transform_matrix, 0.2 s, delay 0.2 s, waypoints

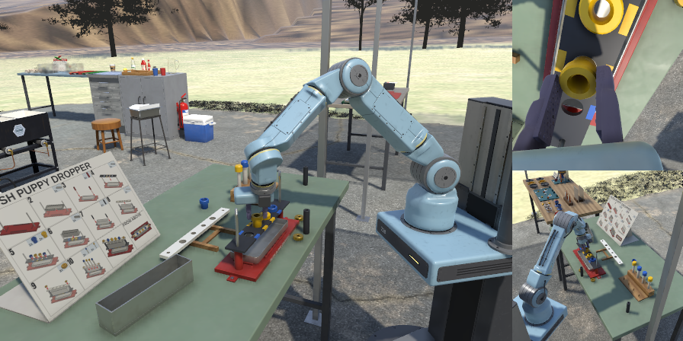R 604 28 114, -3 -26 -96, -100 9 1, 33. Camera 799 1012 596, -17 -93 -33, -98 19 -2
matrix: -0.085 -0.996 -0.031 0.604 -0.960 0.090 -0.264 0.028 0.265 0.008 -0.964 0.114; gripper: 0.033

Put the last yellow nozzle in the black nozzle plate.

matrix: -0.087 -0.996 -0.024 0.604 -0.962 0.090 -0.259 0.028 0.260 0.000 -0.966 0.096; gripper: 0.023
